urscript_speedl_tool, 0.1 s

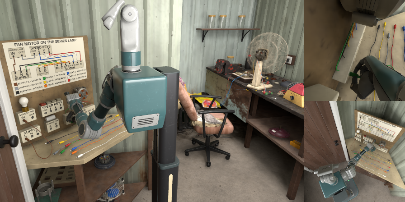R -560 663 1335, -59 80 -7, 53 45 71, 0, tips 15 36 106, 19 57 109, 7 45 62, -10 43 56, -22 42 51. Base. Camera 1520, 0 35 94, 100 0 0

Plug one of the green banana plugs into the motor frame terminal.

speedl(in_tool([-0.003, 0.002, -0.001, 0.00, 0.00, 0.00]), a=5)
rq_move(253)
set_thumb([0.000, 0.000, 0.000])
set_index([0.001, 0.011, 0.001])
set_middle([0.000, 0.000, 0.000])
set_ring([0.000, 0.000, 0.000])
set_little([0.000, 0.000, 0.000])
set_base([0.004, -0.004, 0.01])
